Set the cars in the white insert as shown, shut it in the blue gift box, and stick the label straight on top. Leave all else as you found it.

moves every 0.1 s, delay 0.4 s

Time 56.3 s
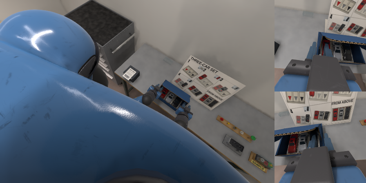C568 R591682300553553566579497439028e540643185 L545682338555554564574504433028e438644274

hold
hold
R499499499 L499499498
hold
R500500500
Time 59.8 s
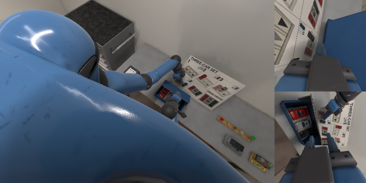C568 R565660312548565559542424550044e550648203 L593692352544582464437500423000e508628321

hold
L498510499
R500501501499500500490 L497521497
R504507506497500502500 L496527496
R507514511495500504480 L497526497
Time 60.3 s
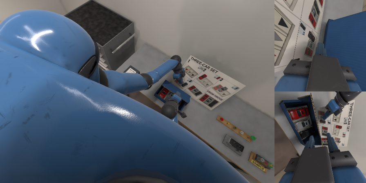C568 R565660312548565559542424550044e550648203 L594692352544582464437500423000e508627322

R509517513496500504500 L497521497
R509515512498500502471 L497515497
R505509507 L498508498
hold
hold
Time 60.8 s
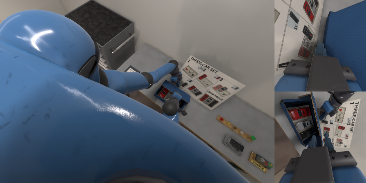C568 R567665316545570555544428554024e549648206 L592704350544582464437500423000e510626323

R500501500501500499500
R500501500507500494500
R500502500514500488500
R501503500520500483500
R502503501524500480500
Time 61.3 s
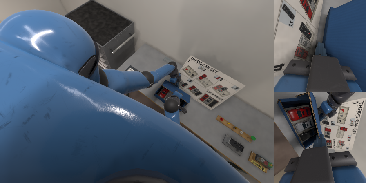C568 R569668318545571555545429554002e548648209 L592707350544582464437500423000e511625324

R503504502524500479500
R503504503523500480500
R503505504523500480500
R503505505523500481500
R504504506522501481500
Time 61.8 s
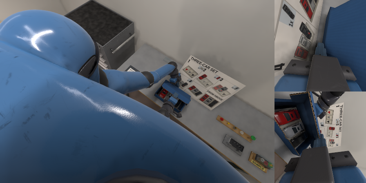C568 R570669318560535572523406527002e551647198 L592707350544582464437500423000e511625324

R505504507521501482500
R505503507520501483500
R505503507518501485500 L499502499500500499500
R504501506513501490528
R502500504506502495500
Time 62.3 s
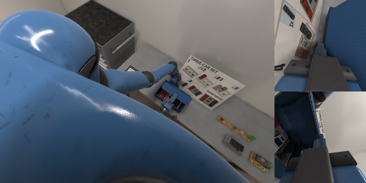C568 R571672319561479576486402483002e550648203 L592706350544582464436500423000e511625324

R501499503501502499500
L500502499
hold
hold
hold
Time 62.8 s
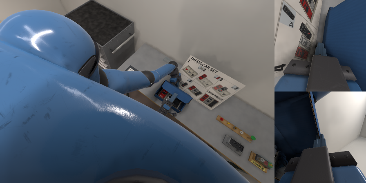C568 R572673321554449567468414461002e547648223 L591706350543582463436499423000e511624324

hold
hold
hold
R500503501496500503507
R500510500489500509500
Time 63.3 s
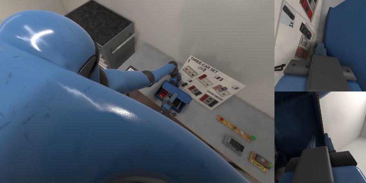C568 R572673321555450567468413461030e547648223 L592706350543582463436499423000e512624324

R499516498483501514500
R497518495479501517500
R495520493477500519500
R494520492476500519500
R494522491476500519503
R493527491476499519500
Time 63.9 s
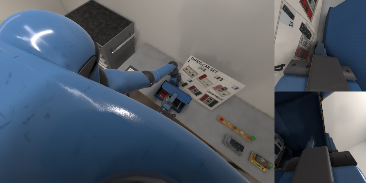C568 R572676321560467573479406475038e548648215 L592707350543582463436499423000e512624324

R494530491477500519500
R495531493480500517500
R496530494484500513503
R497529495491500507500
R499528497496501503500
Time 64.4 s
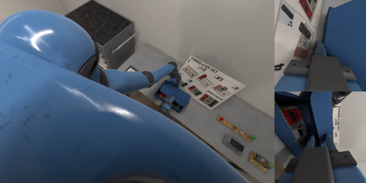C568 R568688316562522575513402517038e552647200 L592707350544582464436500423000e511625324

R500527499
R501522500
R502512502
R502504502
hold
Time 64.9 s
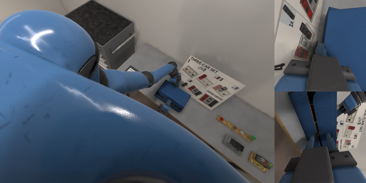C568 R565702312555548568531412537040e552647200 L592707350545582464437501423000e511625324

hold
R503501502499500500500
hold
hold
R497497496498500502500 L501486501
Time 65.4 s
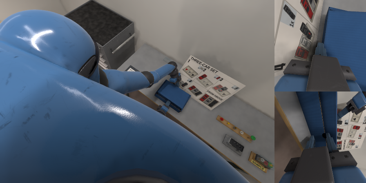C568 R564708312555549568531413538040e552647201 L592707350545582464437501423000e511625324

R493490491496499503506 L502470505500499500510
R493475491493499505500 L498461514503496496507
R497464494490500507510 L490463523507495493510
R502462502489501508500 L476467530510492490500
R507470509490501508500 L464471534511490489515
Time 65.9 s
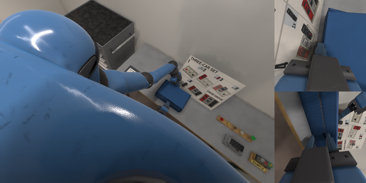C568 R562707310553552567532414540040e552647200 L592703351545582464437500423000e510626323

R511491516493500505500 L454477531510489490500
R514511518496500502500 L449482527508488492511
R510522511 L446489522506487494500
R503524503 L444493519506487496503
R500521499 L444497520506485498500
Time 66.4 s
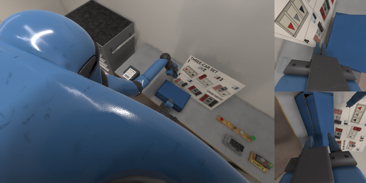C568 R563690311545569557543427554050e551647198 L580685365560578484450522416015e494638316

R499517498 L444500524507483500500
R499515498 L448501534510479502500
R500514499 L451500544513476503503
R501513500 L451497548516476503500
R501513500 L450494546518477504500
